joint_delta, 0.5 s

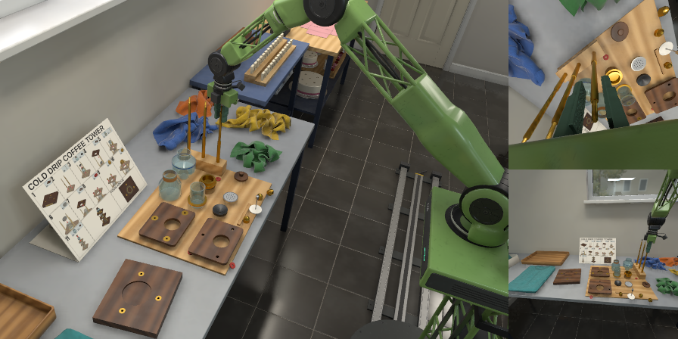R joints 16 54 84 0 42 -85, 954 -251 259, 0 0 -100, -93 36 0, 26. Torso joints 816. Base. Camera 445 1090 1189, 20 -75 -63, -94 -33 10

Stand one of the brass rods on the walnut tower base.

R500506503500490500474 B500500500
